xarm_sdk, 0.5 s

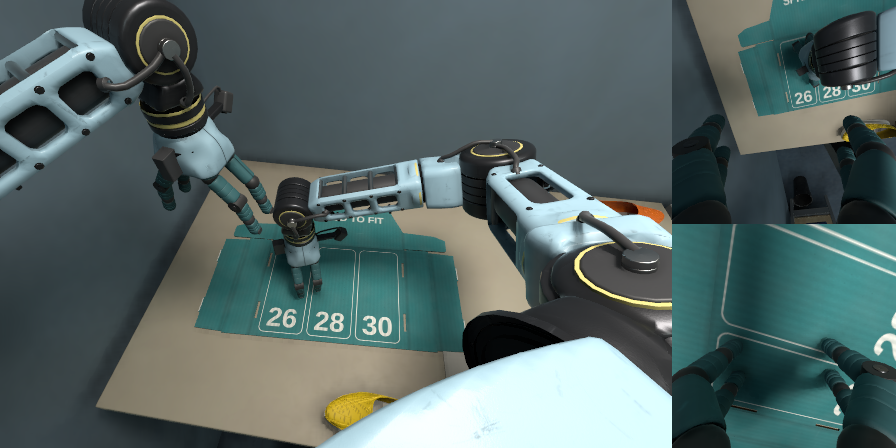R 451 -184 16, 0 0 -100, -94 35 0, 77, tips 19 -48 131, 19 45 131, -19 52 130, -19 -50 131. L 457 -70 303, 0 0 -100, -78 -62 0, 112, tips 19 66 131, 19 -66 131, -19 -66 131, -19 66 131. Base. Head -34 52. Camera 116 -43 644, 51 -34 -79, -55 -83 0
right.set_servo_cartesian([451.5, -184.4, 16.3, 180.0, -0.2, -110.5])
right.set_gripper_position(585)
right.move_thumb(18.7, -48.2, 130.9)
right.move_index(18.6, 44.9, 130.8)
right.move_middle(-18.6, 51.8, 130.4)
right.move_ring(-18.6, -50.4, 131.1)
left.set_servo_cartesian([457.1, -70.1, 302.5, -180.0, -0.1, -51.6])
left.set_gripper_position(850)
left.move_thumb(18.6, 66.1, 130.7)
left.move_index(18.6, -66.3, 131.0)
left.move_middle(-18.6, -66.5, 130.9)
left.move_ring(-18.6, 66.3, 130.9)
base.move(0.0, 0.0, 0.0)
head.move(-33.5, 52.1)

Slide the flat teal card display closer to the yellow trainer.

right.set_servo_cartesian([449.0, -182.4, 9.6, 180.0, -0.2, -110.6])
right.set_gripper_position(634)
right.move_thumb(18.6, -47.8, 131.0)
right.move_index(18.6, 52.2, 130.9)
right.move_middle(-18.6, 47.0, 130.9)
right.move_ring(-18.6, -44.9, 130.8)
left.set_servo_cartesian([457.3, -70.0, 302.4, -180.0, -0.1, -51.7])
left.move_thumb(18.6, 66.0, 130.8)
left.move_index(18.6, -65.5, 131.3)
left.move_middle(-18.6, -66.4, 131.0)
left.move_ring(-18.6, 65.5, 131.1)
